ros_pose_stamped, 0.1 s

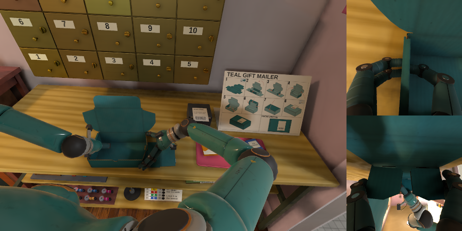R 498 -105 31, -7 81 -58, -99 -13 -7, 126, tips 0 -85 139, 12 84 140, -12 85 140. L 521 99 12, 63 7 -77, 8 -100 -3, 5, tips 0 13 128, 12 -9 129, -12 -9 128. Base. Camera 28 -230 651, 75 0 -66, 3 -100 4
right_pose: {position: {x: 0.4979, y: -0.1054, z: 0.0308}, orientation: {x: -0.678, y: 0.575, z: 0.325, w: 0.323}}
right_gripper: {position: 0.1261}
right_thumb: {thumb_x: 0.0000, thumb_y: -0.0853, thumb_z: 0.1394}
right_index: {index_x: 0.0115, index_y: 0.0841, index_z: 0.1405}
right_middle: {middle_x: -0.0115, middle_y: 0.0851, middle_z: 0.1397}
left_pose: {position: {x: 0.5215, y: 0.0994, z: 0.0117}, orientation: {x: -0.941, y: -0.033, z: -0.335, w: 0.027}}
left_gripper: {position: 0.0045}
left_thumb: {thumb_x: 0.0000, thumb_y: 0.0130, thumb_z: 0.1277}
left_index: {index_x: 0.0115, index_y: -0.0086, index_z: 0.1291}
left_middle: {middle_x: -0.0115, middle_y: -0.0087, middle_z: 0.1284}
base: {forward: 0.0000, left: 0.0000, turn_left: 0.000}

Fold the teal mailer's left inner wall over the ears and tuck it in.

right_pose: {position: {x: 0.4978, y: -0.1048, z: 0.0305}, orientation: {x: -0.679, y: 0.574, z: 0.325, w: 0.323}}
right_thumb: {thumb_x: 0.0000, thumb_y: -0.0840, thumb_z: 0.1402}
right_index: {index_x: 0.0115, index_y: 0.0835, index_z: 0.1404}
right_middle: {middle_x: -0.0115, middle_y: 0.0847, middle_z: 0.1401}
left_pose: {position: {x: 0.5221, y: 0.1006, z: 0.0118}, orientation: {x: -0.938, y: -0.036, z: -0.345, w: 0.031}}
left_gripper: {position: 0.0000}
left_thumb: {thumb_x: 0.0000, thumb_y: 0.0035, thumb_z: 0.1232}
left_index: {index_x: 0.0115, index_y: 0.0004, index_z: 0.1249}
left_middle: {middle_x: -0.0115, middle_y: 0.0006, middle_z: 0.1248}
base: {forward: 0.0000, left: 0.0001, turn_left: 0.000}
